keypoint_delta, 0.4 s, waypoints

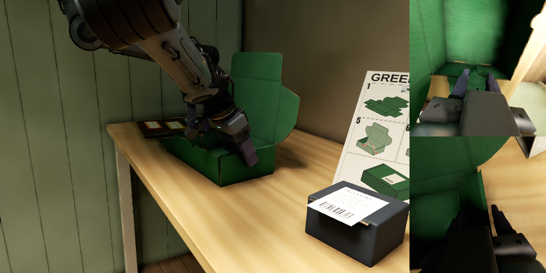R 95 261 738, 41 88 23, 50 0 -87, 62. L -20 236 933, -9 100 -4, -88 -10 -46, 41. Base. Camera 322, 0 28 96, 100 0 0

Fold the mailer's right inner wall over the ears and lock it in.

R502528497521502462485499524 L498506500496499497504500502 B500500500
